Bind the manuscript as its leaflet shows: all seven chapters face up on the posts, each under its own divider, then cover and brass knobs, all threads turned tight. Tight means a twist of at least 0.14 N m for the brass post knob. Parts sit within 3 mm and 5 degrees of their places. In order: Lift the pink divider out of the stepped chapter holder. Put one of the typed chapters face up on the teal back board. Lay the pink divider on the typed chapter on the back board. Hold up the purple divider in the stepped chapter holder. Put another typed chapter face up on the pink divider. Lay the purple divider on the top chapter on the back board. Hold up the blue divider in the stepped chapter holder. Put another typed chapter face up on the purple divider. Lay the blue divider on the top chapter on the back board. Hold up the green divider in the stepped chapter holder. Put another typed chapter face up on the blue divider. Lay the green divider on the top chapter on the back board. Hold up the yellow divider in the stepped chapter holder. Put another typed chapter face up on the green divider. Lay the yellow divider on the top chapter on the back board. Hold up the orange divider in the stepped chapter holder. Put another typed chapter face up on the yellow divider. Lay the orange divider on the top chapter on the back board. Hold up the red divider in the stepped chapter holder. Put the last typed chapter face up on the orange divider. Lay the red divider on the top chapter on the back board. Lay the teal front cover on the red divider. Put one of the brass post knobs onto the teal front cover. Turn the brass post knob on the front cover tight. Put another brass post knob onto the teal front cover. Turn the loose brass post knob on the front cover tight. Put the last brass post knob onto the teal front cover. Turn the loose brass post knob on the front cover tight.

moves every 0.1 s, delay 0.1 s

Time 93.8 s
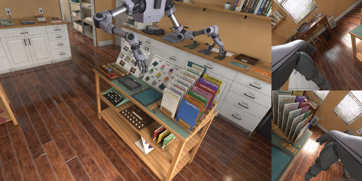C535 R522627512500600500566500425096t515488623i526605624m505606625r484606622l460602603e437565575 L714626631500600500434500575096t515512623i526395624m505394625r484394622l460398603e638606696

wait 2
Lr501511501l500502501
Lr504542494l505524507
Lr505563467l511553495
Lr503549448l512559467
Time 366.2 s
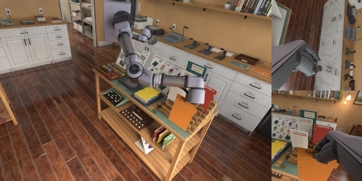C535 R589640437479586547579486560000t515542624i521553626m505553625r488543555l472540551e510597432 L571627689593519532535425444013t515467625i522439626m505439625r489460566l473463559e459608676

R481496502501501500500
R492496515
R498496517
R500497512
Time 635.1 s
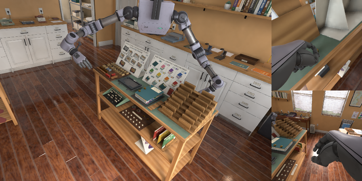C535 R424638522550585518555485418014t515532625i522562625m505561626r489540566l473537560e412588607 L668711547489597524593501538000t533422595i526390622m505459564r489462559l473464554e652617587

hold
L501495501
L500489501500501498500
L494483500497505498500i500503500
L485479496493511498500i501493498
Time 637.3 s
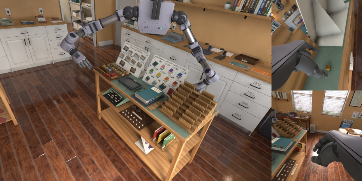C535 R424638522550585518555485418014t515532625i522562625m505561626r489540566l473537560e412588607 L652696541502600499600498495054t521495627i526395624m505458572r489461563l473463557e656620609

Lt496512497r500499502
Lt498507498m500499501
hold
hold
hold
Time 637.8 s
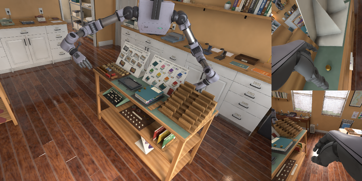C535 R424638522550585518555485418014t515532625i522562625m505561626r489540566l473537560e412588607 L652696541502600499600498495071t515512623i526395625m505456574r489460566l473462560e656620609

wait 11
L500508501t500494501i499505501
L501515501501500501500t500491501i499508501
L501519501501500502500t500489501i499510501
L501518500t500489499i499510500
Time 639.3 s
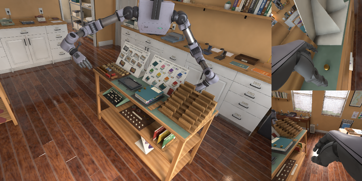C535 R424638522550585518555485418014t515532625i522562625m505561626r489540566l473537560e412588607 L652700541501600500600499495060t515505624i525402626m505456574r489460566l473462560e654621608

L501511500t500489494i499510495
L500504500500500500500t500489489i499511490
Lt500490486i499510487
Lt500491490i499509489
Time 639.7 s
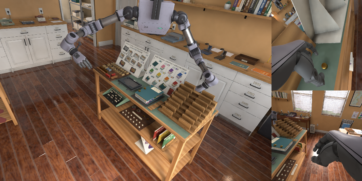C535 R424638522550585518555485418014t515532625i522562625m505561626r489540566l473537560e412588607 L652704541500600500600500495037t515489616i524418618m505456574r489460566l473462560e651623605

Lt500490495i499509494
Lt500494499i499505499
Lt501493498i500507498m500500499r500500499l500500499
Lt500499499i500502499m500501500r500499500l500500499
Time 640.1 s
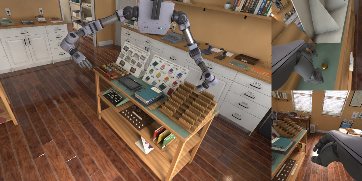C535 R424638522550585518555485418014t515532625i522562625m505561626r489540566l473537560e412588607 L652704541500600500600500495022t515479609i523427610m505456574r489460566l473462560e651623605

Lt500499500i500503499m500501500r500499500
Lt500493498i499509497m500500498r500500498l500500499
L500504501t500500501i500501500m500499500r500501500l500500501
L501511503t500498500i500502500
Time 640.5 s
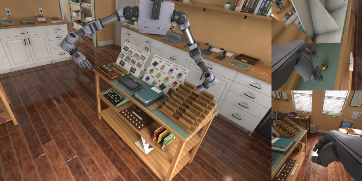C535 R424638522550585518555485418014t515532625i522562625m505561626r489540566l473537560e412588607 L652704541500600500600500495013t516474607i523435608m505457573r489460565l473462558e651623605

L501519504t500503501i500496502l500500501
L500524503
L499523502
L499515501i500499500
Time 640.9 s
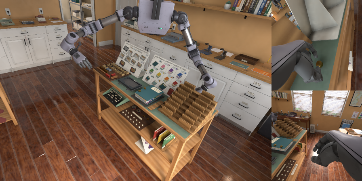C535 R424638522550585518555485418014t515532625i522562625m505561626r489540566l473537560e412588607 L653712543499600500600501495017t516476608i523432609m505456574r489460566l473462560e648625601

L500508500
hold
hold
Lt500499500i500501500
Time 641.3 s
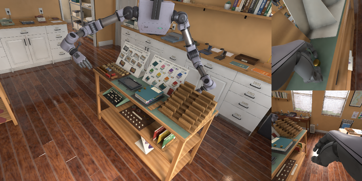C535 R424638522550585518555485418014t515532625i522562625m505561626r489540566l473537560e412588607 L653715543500600500600500495018t516476608i523431609m505456574r489460566l473462560e646626598

Lt500495500i500505500
hold
Li500505500
Li500505500
Lt500499500i500505500
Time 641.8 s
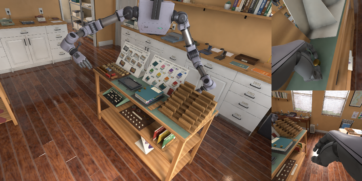C535 R424638522550585518555485418014t515532625i522562625m505561626r489540566l473537560e412588607 L653715543500600500600500495011t516472608i522436609m505456574r489460566l473462560e646626599

Lt500502500i500501500
Lt500499499i500502499m500500499r500499499l500500499
Lt501495498i500504498m500500497r500500497l500500497
Li500504497
Lt501493498i500506497m500500497r500500497l500500497
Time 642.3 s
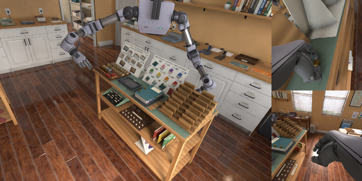C535 R424638522550585518555485418014t515532625i522562625m505561626r489540566l473537560e412588607 L653715543500600500600500495010t515472608i522439610m505456573r489460565l473462559e646626599

L500500500m500500497r500500497l500500498
Li500507498m500500497r500500497l500500498
Lm500500497r500500497l500500498
Lm500500497r500499497l500499498
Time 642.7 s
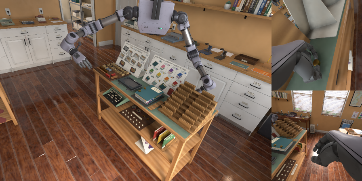C535 R424638522550585518555485418014t515532625i522562625m505561626r489540566l473537560e412588607 L653715543500600500600500495008t515471608i522439609m505456569r489460560l473462555e646626599

hold
L500494500m500500497r500499498l500499498
L501485500
L502470500
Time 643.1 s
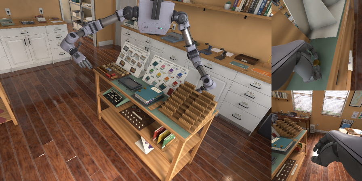C535 R424638522550585518555485418014t515532625i522562625m505561626r489540566l473537560e412588607 L652714543500600500600500495008t515471608i522440610m505456565r488459557l473461553e646625599

L503455499500501500500m500499498r500499499l500499499
L505445498500504500500t501493498i500507496
L508441496500506500500t501492497i499508495r500498499l500499499
L510439495500508501500
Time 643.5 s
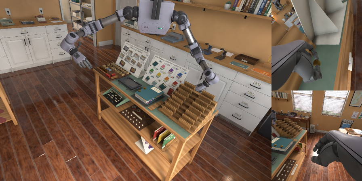C535 R424638522550585518555485418014t515532625i522562625m505561626r489540566l473537560e412588607 L654698542501600500600499492008t515471608i522440610m505455563r488458556l472460551e656620608

L511438495501509501500
L512439495501509501500
L512438494500509501500
L512442494500508501500
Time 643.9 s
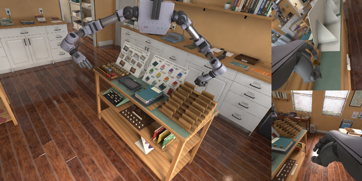C535 R424638522550585518555485418014t515532625i522562625m505561626r489540566l473537560e412588607 L658672540501600500598499480008t515471608i522440610m505455562r488457555l472460551e670605609

L510447495500508501500
L508460496501506501500
L505475497501503501500
L502488499
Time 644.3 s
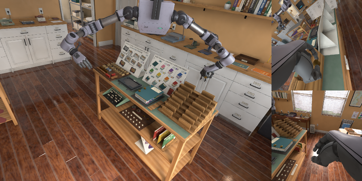C535 R424638522550585518555485418014t515532625i522562625m505561626r489540566l473537560e412588607 L662652538500600500595499470008t515471608i522440610m505455562r488457555l472460551e680589606

L501496500500501500500
hold
hold
hold
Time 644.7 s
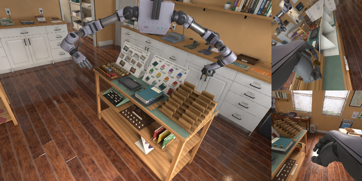C535 R424638522550585518555485418014t515532625i522562625m505561626r489540566l473537560e412588607 L663647538500600500595500468008t515471608i522440610m505455562r488457555l472460551e680587606

B501497502
B502491505
B503483509
B505475514
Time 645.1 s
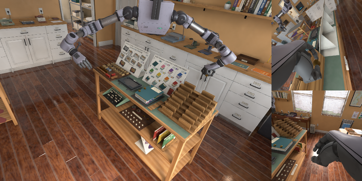C535 R424638522550585518555485418014t515532625i522562625m505561626r489540566l473537560e411588606 L662647538500600500595500468008t515471608i522440610m505455562r488457555l472460551e679588606

B507468518
B509461521
B510454524
B512448528
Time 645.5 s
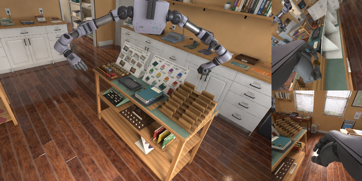C535 R416638513549585520559485421014t515532625i522562625m505561626r489540566l473537560e399588596 L653647542500600500596500473008t515471608i522440610m505455562r488457555l472460551e667587610

B513444531
B514440533
B515436535
B516432537
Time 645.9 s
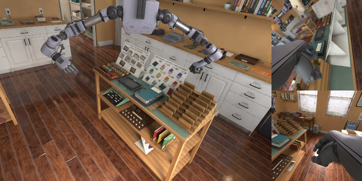C535 R403638496547585525566485426014t515532625i522562625m505561626r489540566l473537560e379588578 L637647546500600500598500482008t515471608i522440610m505455562r488457555l472460551e645587616

B517431538
B518429540
B518428540
B517428540
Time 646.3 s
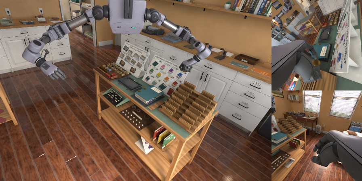C535 R389638474544585530574485434014t515532625i522562625m505561626r489540566l473537560e356588553 L616647550500600500600500493008t515471608i522440610m505455562r488457555l472460551e616587620

B516430539
B516431538
B516432537
B516436535
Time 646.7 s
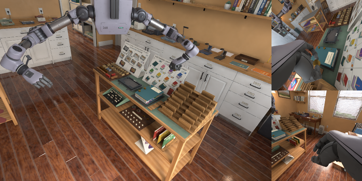C535 R378638450540585535581485443014t515532625i522562625m505561626r489540566l473537560e336588524 L594647551500600500600500505008t515471608i522440610m505455562r488457555l472460551e586587621

B514441532
B513445530
B511450527
Lt502492498i499509495 B510456524
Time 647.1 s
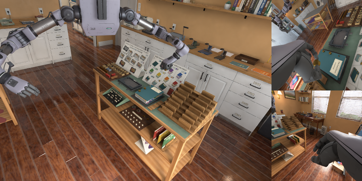C535 R370638428536585538586485451014t515532625i522562625m505561626r489540566l473537560e321588498 L575647550500600500599500514008t515471608i522440610m505455562r488457555l472460551e561587618

B508462521
B507469518
B505476514
B504483509
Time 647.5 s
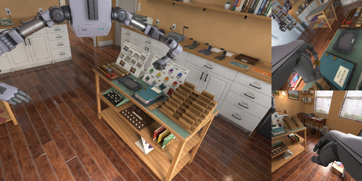C535 R366638414534585540589485457014t515532625i522562625m505561626r489540566l473537560e313588481 L563647548500600500598500521008t515471608i522440610m505455562r488457555l472460551e544587616

B502491504
hold
hold
hold
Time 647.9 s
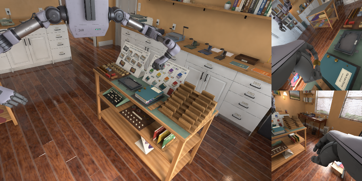C535 R365638410533585541590485458014t515532625i522562625m505561626r489540566l473537560e310588476 L560647548500600500597500522008t515471608i522440610m505455562r488457555l472460551e540588615

hold
hold
hold
L500503502503495499500
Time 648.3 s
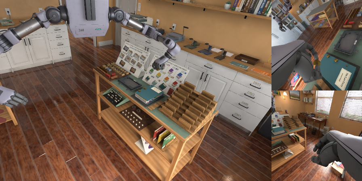C535 R365638410533585541590485458014t515532625i522562625m505561626r489540566l473537560e311588476 L560647548500600500598500522008t515471608i522440610m505455562r488457555l472460551e540588615

L499508504508489498500
L498516508515479497500
L498522511521470495500
L498526514525464494500
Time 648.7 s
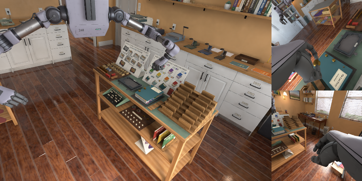C535 R365638410533585541590485458014t515532625i522562625m505561626r489540566l473537560e310588476 L560651550501599512593494537008t515471608i522440610m505455562r488457555l472460551e539589616

L498528514526462493500
L498529513526460492500
L497528511524460491500
L496527510523459490500
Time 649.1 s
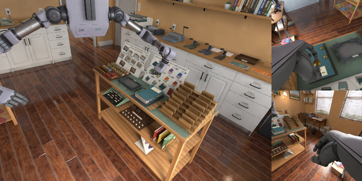C535 R365638410533585541590485458014t515532625i522562625m505561626r489540566l473537560e310588476 L559662557494588547559465573008t515471608i522440610m505455562r488457555l472460551e533598616

L496526510521459490500
L495524508519461489500
L495521506517464489500
L494521505516462488500
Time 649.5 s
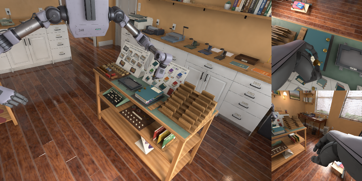C535 R365638410533585541590485458014t515532625i522562625m505561626r489540566l473537560e310588476 L556672562473573562506437577008t515471608i522440610m505455562r488457555l472460551e525608614

L494522506516458485500
L494522506514458484500
L494521506513458483500
L495519505511460482500
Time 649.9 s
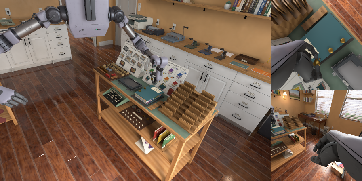C535 R365638410533585541590485458014t515532625i522562625m505561626r489540566l473537560e310588476 L553680564453568557459426554008t515471608i522440610m505455562r488457555l472460551e517616614

L495518504510461481500
L495516505508460480500
L495515505507459478500
L496513506506460477500
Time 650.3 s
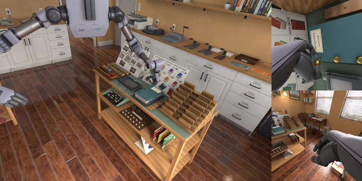C535 R365638410533585541590485458014t515532625i522562625m505561626r489540566l473537560e310588476 L551689565444576533420441500008t515471608i522440610m505455562r488457555l472460551e507622613

L495511506505460475500
L496508507504459473500
L495506507502461472500
L496505506501464473500
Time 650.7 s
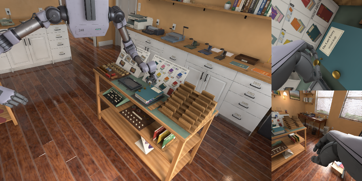C535 R365638410533585541590485458014t515532625i522562625m505561626r489540566l473537560e310588476 L550694567462592509420472447008t515471608i522440610m505455562r488457555l472460551e496628612

L496505505501467475500
L498504503501475481500
L499502502501484488500
L500501501501492494500t502495499i499507496
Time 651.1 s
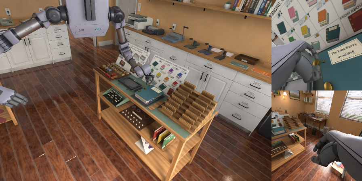C535 R365638410533585541590485458014t515532625i522562625m505561626r489540566l473537560e310588476 L549696569495600500447497415008t515471608i522440610m505455562r488457555l472460551e485633608

Lt502497499i500504497
Lm500500501r500501501l500500501
Lm500500502r500501502
L501500500
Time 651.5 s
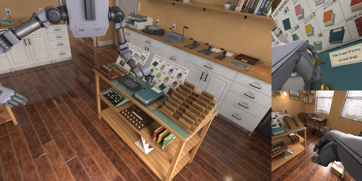C535 R365638410533585541590485458014t515532625i522562625m505561626r489540566l473537560e310588476 L550697569500600500453500412009t516472609i522440609m505455563r488457556l472460551e484633607

L504502500t500496499
L507503499i499505498
L508505498t500495499
L508506498t501495498m500500499r500500499
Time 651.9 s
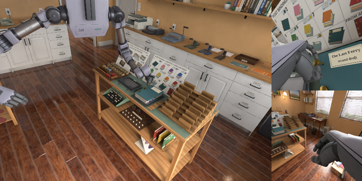C535 R365638410533585541590485458014t515532625i522562625m505561626r489540566l473537560e310588476 L551697569500600500453500412009t516472609i522440609m505455564r488458557l472460552e485633606

L505507499i500505497
L502507500l500500499
L499507500i500506497m500500499
L499505500r500499499
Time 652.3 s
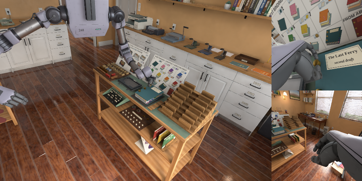C535 R365638410533585541590485458014t515532625i522562625m505561626r489540566l473537560e310588476 L553700568500600500453500412009t516471608i522440609m505455563r488458556l472460552e486634604

L499504500t500494499
Li499507497
Lt501493498
Lt501492498i499507497
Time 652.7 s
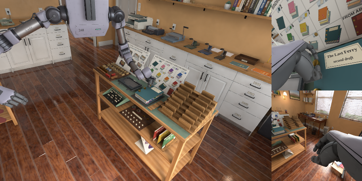C535 R365638410533585541590485458014t515532625i522562625m505561626r489540566l473537560e310588476 L553702568500600500453500412008t516471608i522441609m505455563r488457556l472460551e486634603

L500500500500504500500t501490497i499508496
L500500500500525500500t502487495i499511494
L501501501500547500500t502487495i499512493
L500501501500558500500t503486494i499513492
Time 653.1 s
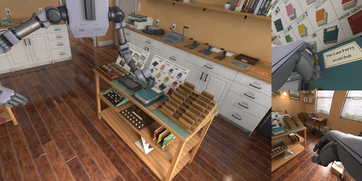C535 R365638410533585541590485458014t515532625i522562625m505561626r489540566l473537560e310588476 L553702568500600500441500419007t515470608i522441609m505455563r488457556l472460551e484634606

L500500501500562500500t503485494i499514492
L500500501499562500500i499514491
L500500501499563500500
L500500501499560500500
